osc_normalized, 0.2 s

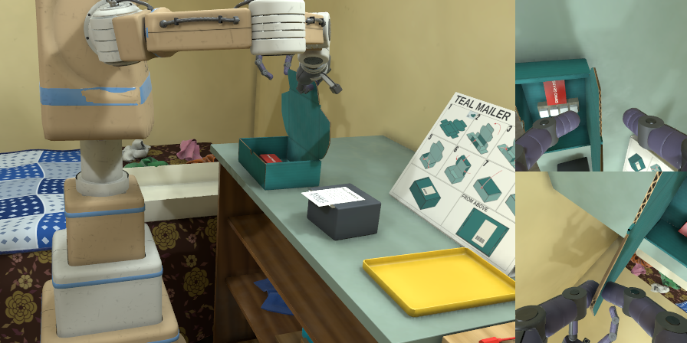R 515 -75 1081, 39 77 -50, -79 0 -62, 0, tips 0 -8 146, 0 7 146. L 518 175 1067, 22 -30 -93, 97 7 21, 35, tips 0 26 146, 0 -26 147. Base. Camera -78 -1314 1336, 33 88 -34, 94 -33 5

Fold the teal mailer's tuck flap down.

[-0.060, 0.001, -0.042, 0.002, -0.313, 0.000, 1.00, 0.000, 0.000, 0.000, 0.000, 0.000, 0.000, -0.001, -0.002, 0.000, 0.000, 0.000, 0.000, 0.43, 0.000, 0.000, 0.000, 0.000, 0.000, 0.000, 0.000, 0.000, 0.000]
